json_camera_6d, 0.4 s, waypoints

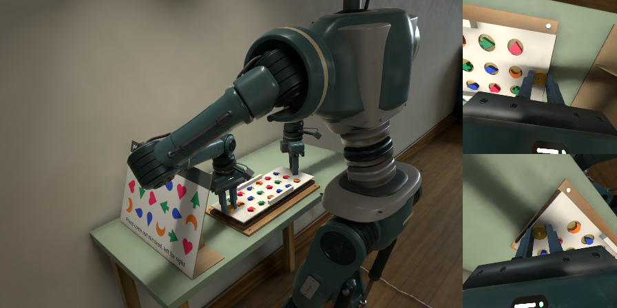R 226 56 1268, 9 91 40, 11 40 -91, 26. L -7 162 1070, 9 91 40, -78 31 -55, 25. Base. Camera 628, -9 -91 -40
{"right": {"position": [0.226, 0.056, 1.268], "rotation": [0.990, -0.123, 0.064, 0.108, 0.395, -0.912], "gripper": 0.026}, "left": {"position": [-0.007, 0.162, 1.070], "rotation": [0.626, 0.258, -0.736, -0.775, 0.313, -0.549], "gripper": 0.025}, "base": [0.000, 0.000, 0.000]}

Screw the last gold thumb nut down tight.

{"right": {"position": [0.226, 0.057, 1.268], "rotation": [0.972, 0.007, -0.235, -0.217, 0.416, -0.883], "gripper": 0.012}, "left": {"position": [-0.007, 0.162, 1.069], "rotation": [-0.204, 0.403, -0.892, -0.975, -0.004, 0.221], "gripper": 0.012}, "base": [0.000, 0.000, 0.000]}
